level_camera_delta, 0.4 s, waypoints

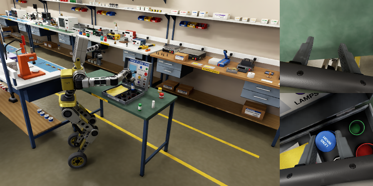R -28 914 2062, 35 88 32, 67 0 -75, 35. L -448 768 2288, 0 100 0, 55 0 -84, 51. Base. Camera 1019, 2 44 90, 100 -5 0

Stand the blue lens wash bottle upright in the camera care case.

R499509500500500500489 L500500500 B500500500
